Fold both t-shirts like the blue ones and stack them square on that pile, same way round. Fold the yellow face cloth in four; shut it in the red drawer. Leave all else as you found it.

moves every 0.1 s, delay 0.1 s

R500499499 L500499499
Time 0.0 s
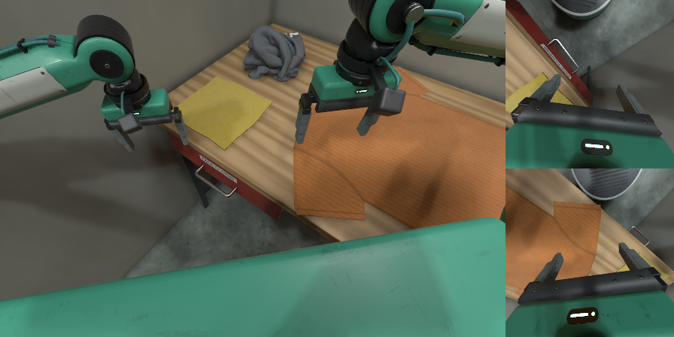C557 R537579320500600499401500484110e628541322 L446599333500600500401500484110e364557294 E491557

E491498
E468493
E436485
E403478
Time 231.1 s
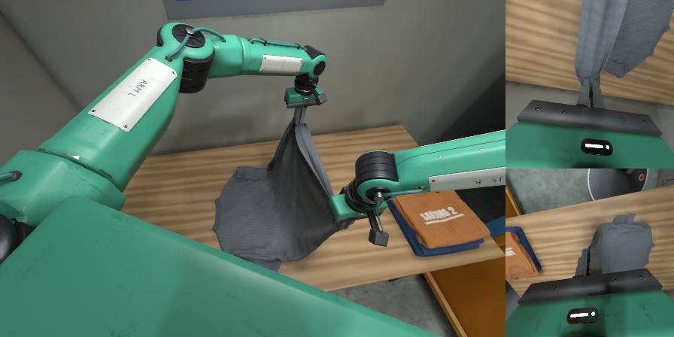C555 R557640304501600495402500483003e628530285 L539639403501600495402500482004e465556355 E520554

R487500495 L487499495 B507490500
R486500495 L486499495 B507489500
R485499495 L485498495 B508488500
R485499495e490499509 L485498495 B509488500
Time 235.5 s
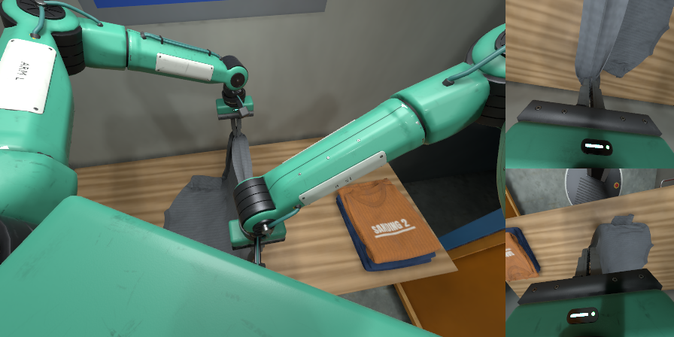C555 R504640290501600494402500483003e580538312 L486640389501600495402500482004e412546352 E520554

hold
hold
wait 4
L501498498
Re503502499 Le502503501
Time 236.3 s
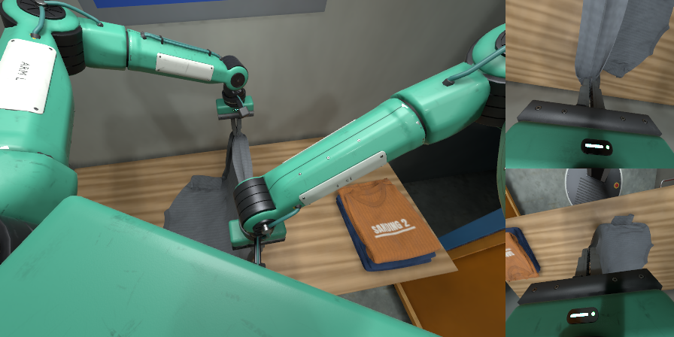C555 R504640290501600494402500483003e580538312 L486640389501600495402500482004e412546352 E520554

hold
R501498498e504503498 L500498499e501506500
Re504503498 Le500507500
Re505505498 Le500508500
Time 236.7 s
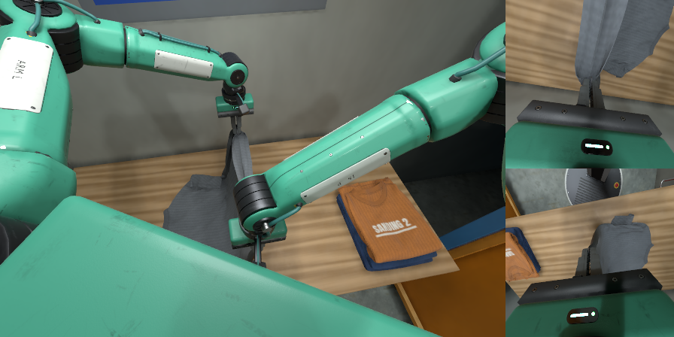C555 R504636290501600494402500483003e581536311 L486636389501600495402500482004e411544351 E520554

Re505505497 Le500507499
Re505506496 Le500509499
Re506506496 Le500510499
Re506507496 Le500511499
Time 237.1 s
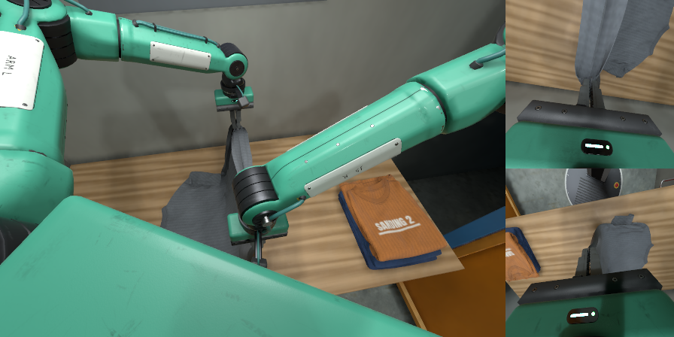C555 R504630290501600494402500482003e583531310 L486630389501600495402500482004e410541350 E520554

Re507509496 Le499512499
Re507509496 Le500512499
Re506509495 Le500512499
Re506510495 Le500513498
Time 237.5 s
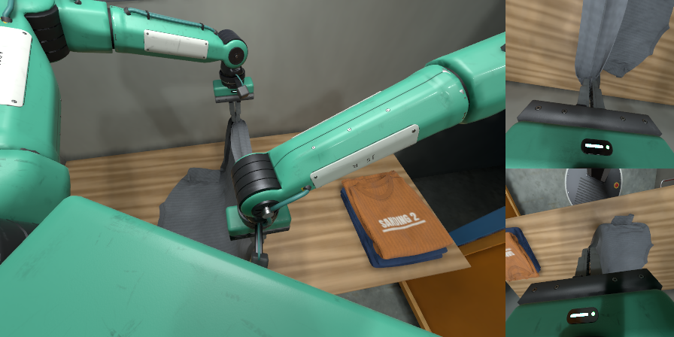C555 R504622290501600494402500482003e585526308 L486621389501600495402500482004e409537349 E520554

Re507510495 Le500513498
Re507510495 Le501513499
Re506510495 Le501513499
Re506511495 L501498499e501513499
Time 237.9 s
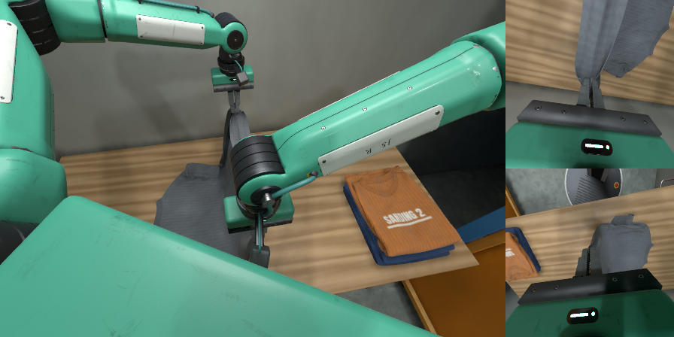C555 R504613290501600494402500482003e587521306 L486612389501600495402500482004e407534348 E520554

Re506511495 Le501513499
Re506511495 Le502512499
Re506511495 Le502512499
Re505512495 Le502513499
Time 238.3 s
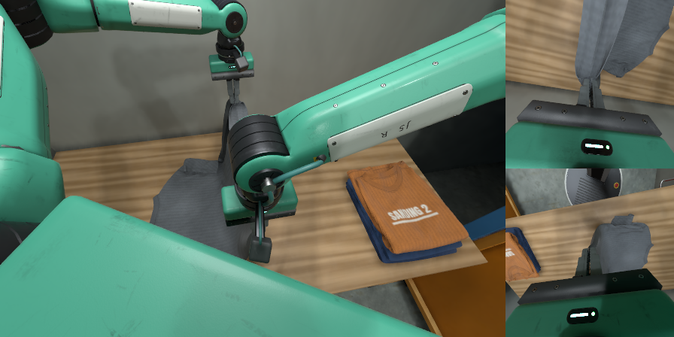C555 R504604290501600494402500482003e589517303 L486604389501600495402500482004e407530347 E520554

Re505512495 L500499499e502513499
Re505512495 Le502513499
Re505512495 Le502513499
Re505512495 L501499499e503512499
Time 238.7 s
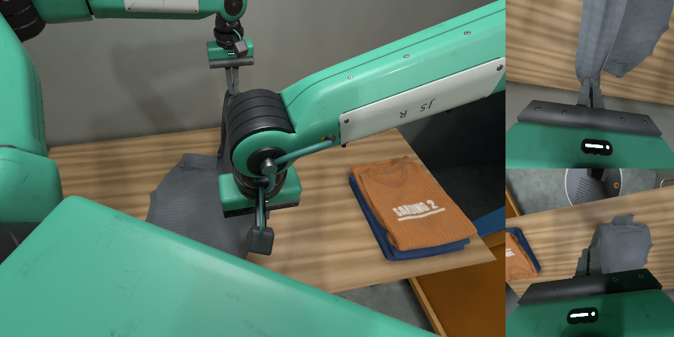C555 R504597290501600494402500483003e591513301 L486597389501600495402500482004e406527346 E520554

Re504512495 Le503512499
Re504512495 Le503512499
Re503509496 Le503509499
R501500498e503507498 Le503507500
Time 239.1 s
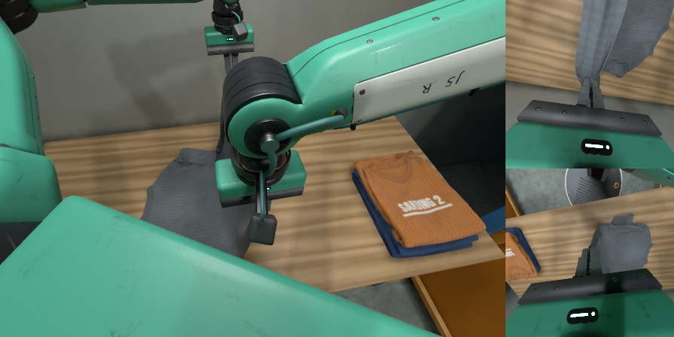C555 R504588290501600495402500482003e592509299 L486588389501600495402500482004e406524345 E520554

Re502506499 Le503506501
L501500498
Re501504500 Le503503501
hold
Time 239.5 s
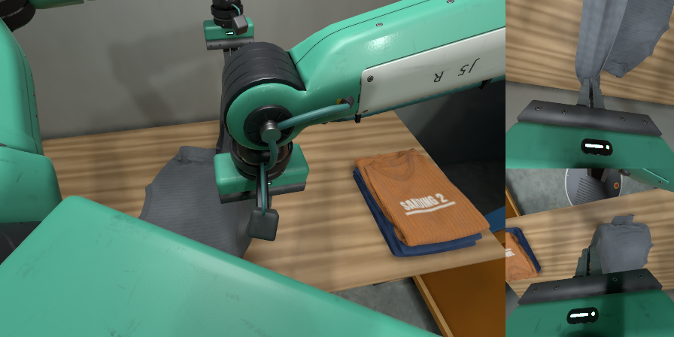C555 R504586290501600495402500482003e593509298 L486586389501600495402500482004e406523345 E520554

hold
hold
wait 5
B502497500
B508488500
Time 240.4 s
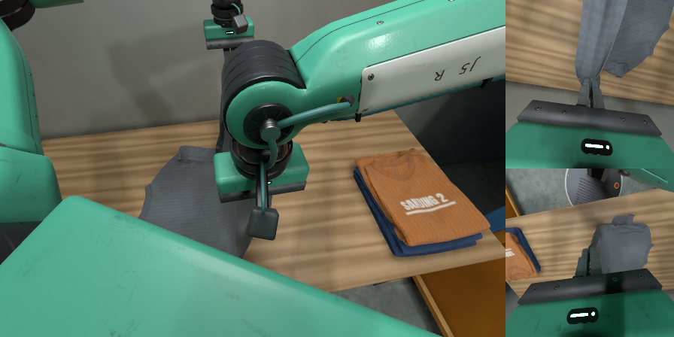C555 R504586290501600494402500482003e593509298 L486586389501600495402500482004e406523345 E520554

R502500499 L502499499 B517475500
B523465500
B526461500
B525462500
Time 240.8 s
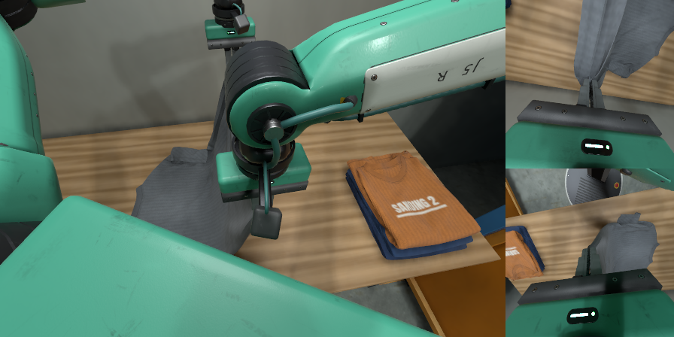C555 R505586290501600494402500483003e597509299 L488586389501600495402500483004e411523346 E520554

B519470500
B509485500
hold
hold
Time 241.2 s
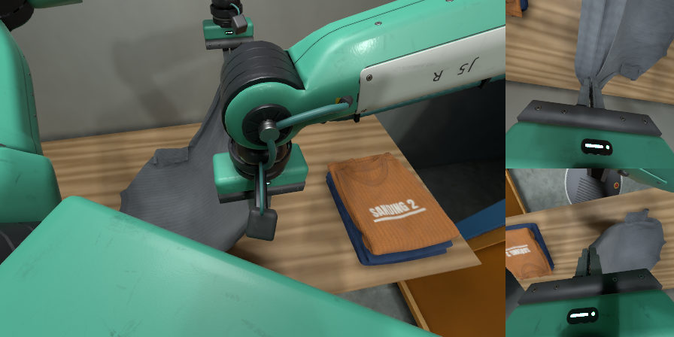C555 R503586290500600494402499482003e589509298 L485586389500600495402499482004e403523344 E520554

hold
hold
hold
hold
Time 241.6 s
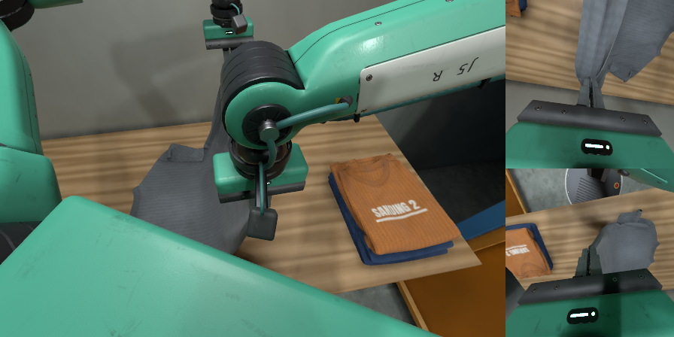C555 R504586290501600495402500482003e594509298 L487586389501600495402500482004e407523345 E520554

hold
hold
hold
hold
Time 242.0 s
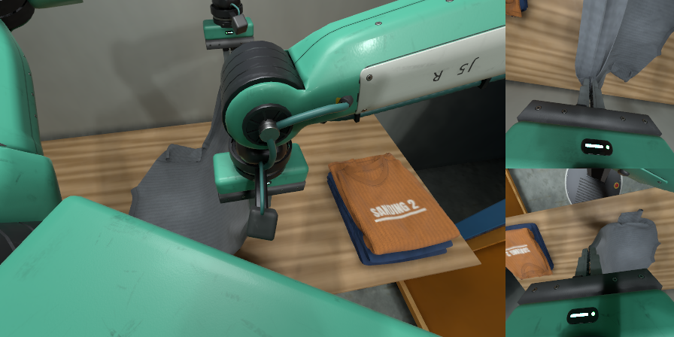C555 R504586290501600495402500482003e592509298 L486586389501600495402500482004e406523345 E520554

hold
hold
hold
hold
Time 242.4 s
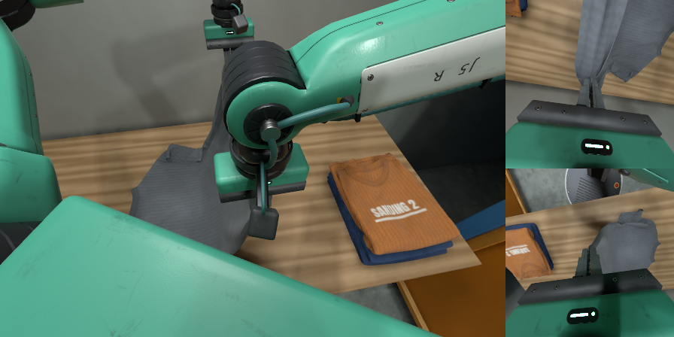C555 R504586290501600494402500482003e592509298 L486586389501600495402500482004e406523345 E520554

R502502499 L502501499
R506506499500500501500 L505505499500500501500
R511512500500500502500 L510512500
R516518501500500502500 L514518501500500502500
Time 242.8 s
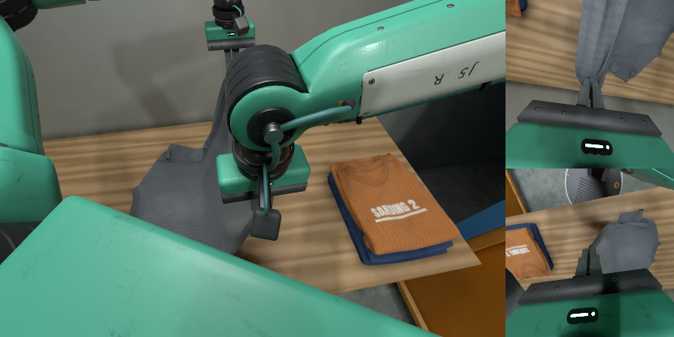C555 R505588290500600494402499482003e594510298 L487587389500600494402499482004e408524345 E520554

R520525502500500503500 L518525502500500503500
R523531502500500503500 L521531502500500503500
R525534503500500504500e528523496 L523534502500500503500e532512512
R525535503500500504500 L524535502500500504500e535513512
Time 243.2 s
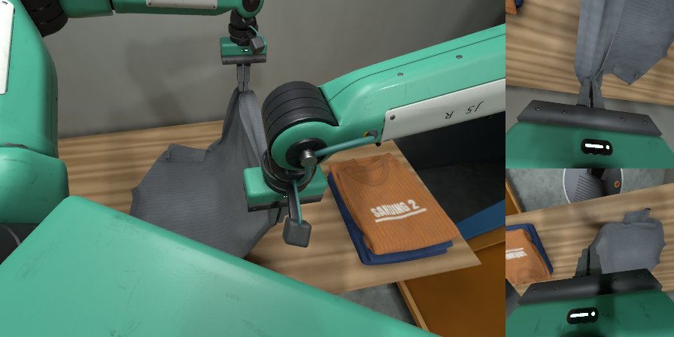C555 R513599292496600494402495482003e603518298 L494598391497600494402495482004e416528350 E520554

R525535502501500504500 L523535502500500504500e536517512
R525535502501500503500 L523535502500501503500e534519510
R524535502500500503500 L522535503500500503500e536520509
R523536503500500504500 L522535503500500504500
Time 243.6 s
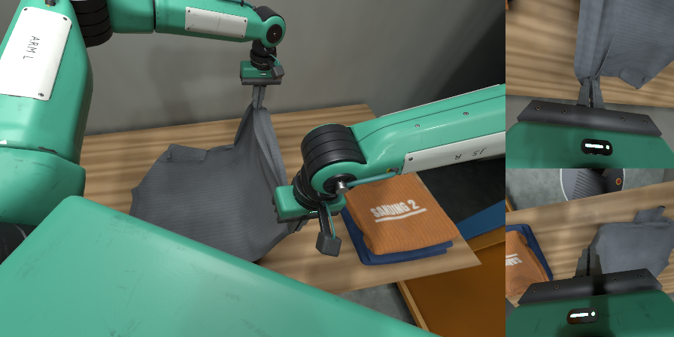C555 R525617293490599494402489482003e618532294 L506617393490599492402489482004e434536355 E520554

R524536504501500504500 L522535502501500503500
R524537503501500503500 L522536502502501503500
R523536503501500503500 L521536503502501504500
R523537504501500503500 L521537504502500504500e540526499
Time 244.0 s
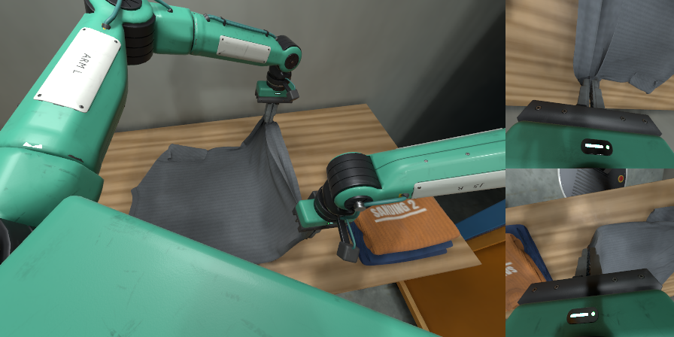C555 R535634295484599494403483482003e629545287 L515633395485599493403484483004e449547357 E520554

R522537504501500503500 L521536504502500503500e539526497
R521538503501500503500e510514490 L521536503502501503500e539530495
R519538503501500503500e513522486 L518537503502501503500e539533493
R518538503501501503500e514530484 L516538503501500503500e537537489
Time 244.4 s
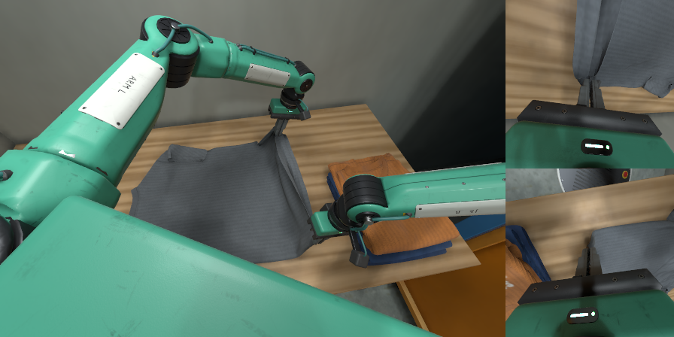C555 R545651298479598496404479482003e636556281 L525651397479598495404478483004e465560355 E520554

R516538502500501503500 L516537503501500502500e536538487
R514536502 L514535502501500502500e537537484
R511531502500500501500e505526490 L511530502
R508524502e506528487 L508524501500501501500
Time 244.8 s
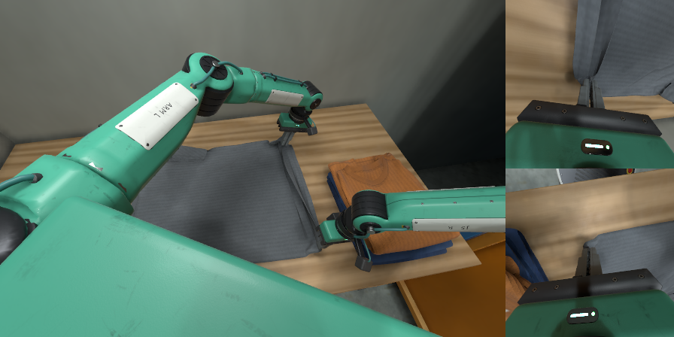C555 R552668299476597495405475483003e639566276 L531667399475597495405475482004e479574349 E520554

R505516500e503520491 L504515500
R502509500500500501500e501509496 L501509499
R500504500 L499503499501500500500
hold
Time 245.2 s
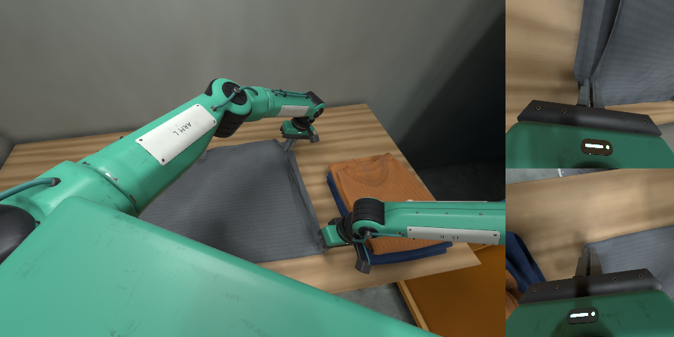C555 R554674300474596495405473483004e640572273 L534673399475597495405474483004e484580346 E520554

hold
hold
hold
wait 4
R499499499501500499500 L499499499500500500509
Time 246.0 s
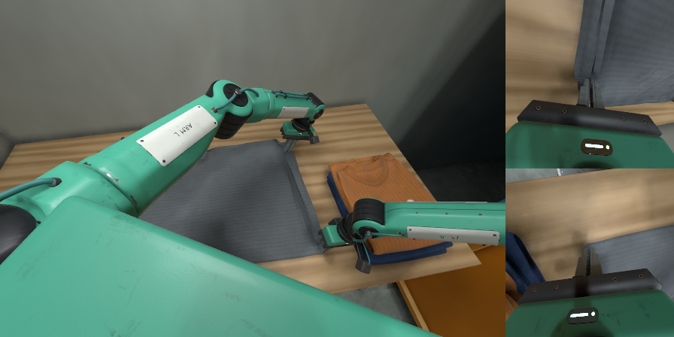C555 R554674300474596495405473483004e641572273 L534673399475597496405474483004e484580346 E520554

R499499499501500499506 L499499499500500500510
R499500500500500499500 L499500499500500499507
R499500500500500498507 L499499499500500499514
L498499498500500499500
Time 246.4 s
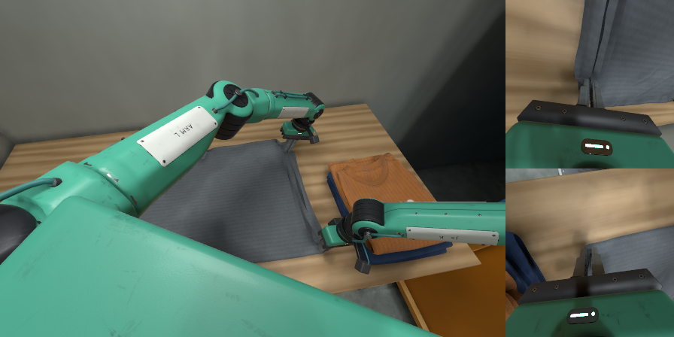C555 R554674300476597496405475483015e640572274 L534673400475597495405475483018e484580346 E520554

R499499500500500498500 L499499498500500498500
R500500500501500498500 L499500499501500498500
R501500500501500498500 L500500499501500498500
R502501499501500497500 L501501499501500497500
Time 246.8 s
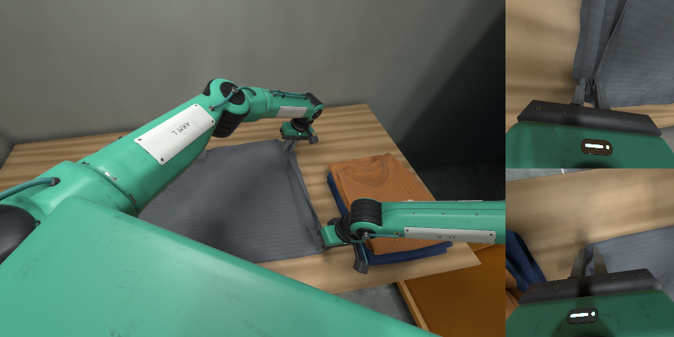C555 R554675300478597496404478482015e640572275 L534674399477597496404477483018e483579346 E520554

R503501500501500495503 L503502500501499495503
R504501500501500494500 L505502500501499494500
R505501501501500495500 L506502501500500495500
R506501501501500496497 L508501501500501496497
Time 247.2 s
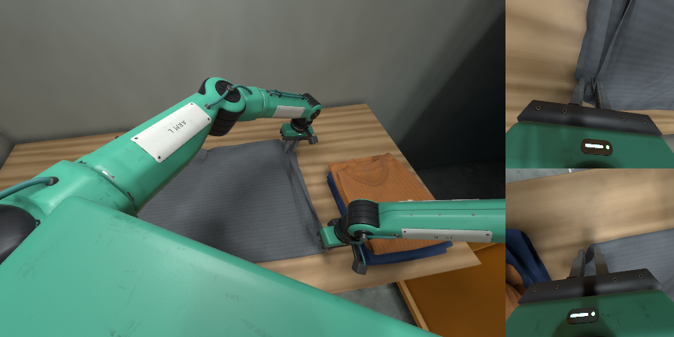C555 R557675300486599498403485482018e638571276 L537675400485599497403485482021e481580347 E520554

R508500501500500497500 L510500500501500497500
R510499501500500497500 L511499502501500497500
R510499501501500497500 L512499502501500497500
R507499501 L510500500501500497500
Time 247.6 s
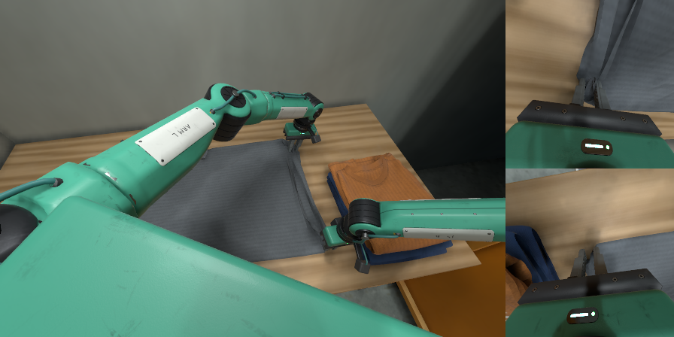C555 R561676301490599499402490482015e639570276 L542675402489599498402489482018e485582345 E520554

R505498500500500498504 L506499500501500497503
R502493500500500497500 L502494500501500497500
R499486500501500496504 L500490498500500497503
R497477501501500496500 L498483498500500497500
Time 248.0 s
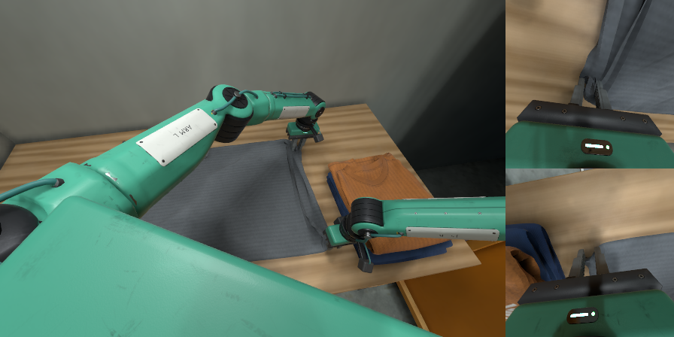C555 R562673301494600499402494482023e639568276 L544673402493600498402493482024e483581346 E520554

R496470500500500497503 L498478497501500496500
R497466501500500497500e498477505 L498474497501500496503e485478512
R497466501501500496500e498477505 L498474497500501497504
R498470501501504497500e500480502 L499475497500504497500
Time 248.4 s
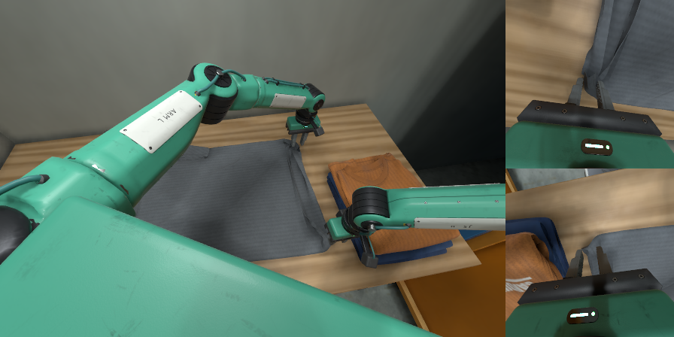C555 R562660302498600500402498482026e639561277 L544665401498600500402498482028e477573350 E520554

R499474501500509498504 L497477497500507498500
R501476501500513499500 L495477497500510499500
R503477501500516500500 L491478496500513500504
R506478502500517500500 L486478494500515500500
